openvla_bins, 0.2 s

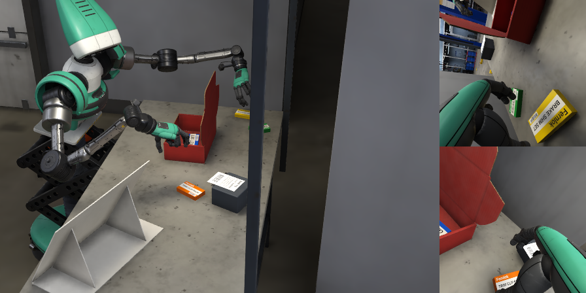R -172 -1 2156, 15 71 69, 96 -26 7, 78, tips 14 0 124, 23 94 126, 7 93 125, -10 40 66, -21 39 60. L 126 -213 2665, 49 83 26, 37 -47 80, 73, tips 15 -3 124, 24 -91 125, 6 -91 125, -10 -40 66, -22 -39 59. Base. Camera 2071, 0 -85 -52

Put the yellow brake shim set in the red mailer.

128 128 128 128 128 128 209 128 128 128 128 128 128 128 128 128 128 128 128 128 128 128 128 148 142 128 125 126 195 128 128 128 128 128 128 128 128 128 128 128 128 128 128 128 128 128 128
